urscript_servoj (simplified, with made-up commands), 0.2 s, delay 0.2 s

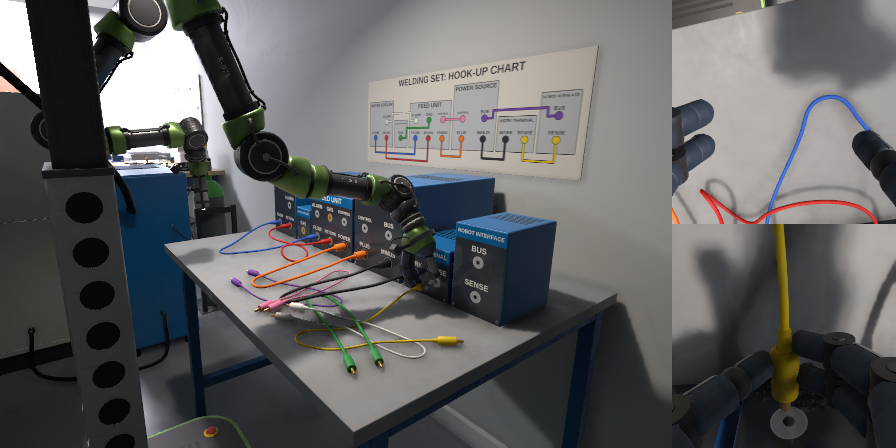R joints 12 14 65 -40 -67 -90, 557 -388 858, 13 1 -99, -4 100 0, 10, tips 0 -14 144, 12 12 146, -12 14 147. L joints 3 -43 138 -37 -79 -107, 229 290 1004, 5 -2 -100, 29 96 0, 84, tips 0 51 145, 12 -50 146, -12 -50 147. Torso joints 794. Base. Camera -149 -1044 1230, 55 80 -22, 82 -57 0
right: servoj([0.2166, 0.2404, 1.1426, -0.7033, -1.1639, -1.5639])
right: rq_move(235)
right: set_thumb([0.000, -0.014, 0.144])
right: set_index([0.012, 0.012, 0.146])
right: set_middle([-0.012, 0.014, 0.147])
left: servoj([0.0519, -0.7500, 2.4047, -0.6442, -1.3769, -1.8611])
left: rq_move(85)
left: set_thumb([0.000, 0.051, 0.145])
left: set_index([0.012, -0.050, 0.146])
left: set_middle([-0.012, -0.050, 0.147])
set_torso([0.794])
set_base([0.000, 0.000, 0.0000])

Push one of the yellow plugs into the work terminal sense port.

right: servoj([0.2082, 0.3099, 1.0473, -0.7082, -1.1399, -1.5992])
right: rq_move(255)
right: set_thumb([0.000, 0.003, 0.137])
right: set_index([0.012, -0.002, 0.140])
right: set_middle([-0.012, -0.002, 0.140])
left: rq_move(83)
left: set_thumb([0.000, 0.052, 0.145])
left: set_middle([-0.012, -0.051, 0.147])
set_base([0.000, 0.000, -0.0001])
